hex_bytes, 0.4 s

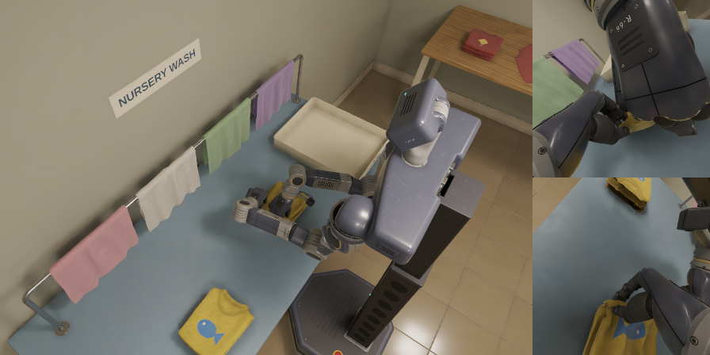R 109 1364 844, 19 97 16, -75 25 -61, 3, tips 14 33 126, 23 50 126, 8 52 126, -10 43 56, -22 41 51. L 16 1362 915, 9 96 25, -34 27 -90, 2, tips 14 -35 126, 25 -53 126, 4 -51 127, -10 -43 56, -22 -42 51. Base. Camera 2218, 2 79 61, 100 -3 0

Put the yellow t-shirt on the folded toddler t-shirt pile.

7D970264879E7FF804FFF8008008008008008008008008008008008008008008008226FE65078A8027FCFFF800800800800800800800800800800800800800800800800800800
